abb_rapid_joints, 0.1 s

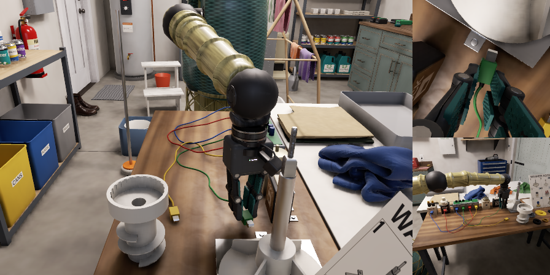R joints 99 4 45 27 -47 -79 6, 1057 -138 846, 1 0 -100, 16 -99 0, 18. Torso joints 540. Base. Camera 1578 -277 1242, -90 11 -42, 11 99 2
MoveAbsJ [98.6,4.4,45.4,27.1,-46.6,-79.3,5.9], vmax, fine, tool0;
g_MoveTo 17.8;
Set_torso [540.3];
Set_base [0.0,0.0,0.0];

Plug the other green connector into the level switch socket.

MoveAbsJ [102.7,9.1,47.9,38.6,-50.2,-76.9,-1.0], vmax, fine, tool0;
g_MoveTo 0.0;
